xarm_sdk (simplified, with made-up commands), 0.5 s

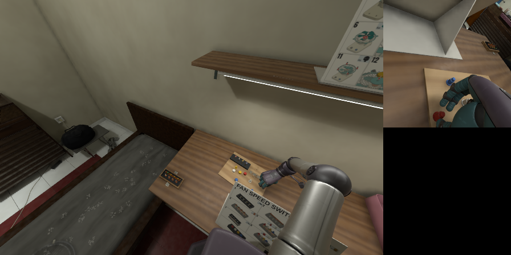R 559 -32 42, 0 0 -100, -69 72 0, 20, tips 15 29 124, 24 64 125, 7 64 126, -10 40 66, -22 39 59. Base. Camera 14 197 896, 62 38 -69, 52 -85 0
arm.set_servo_cartesian([559.5, -32.0, 41.7, -180.0, 0.0, -136.0])
arm.set_gripper_position(173)
arm.move_thumb(14.9, 29.4, 124.5)
arm.move_index(23.7, 64.0, 125.2)
arm.move_middle(6.6, 63.9, 125.6)
arm.move_ring(-9.6, 40.2, 66.1)
arm.move_little(-21.5, 39.0, 59.4)
base.move(0.0, 0.0, 0.0)

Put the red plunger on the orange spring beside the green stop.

arm.set_servo_cartesian([558.5, -33.2, 26.8, -179.9, 0.0, -136.0])
arm.set_gripper_position(171)
arm.move_thumb(15.1, 29.2, 124.5)
arm.move_index(24.0, 63.7, 125.2)
arm.move_middle(6.7, 63.5, 125.6)
arm.move_ring(-9.6, 40.4, 66.2)
arm.move_little(-21.4, 39.0, 59.5)
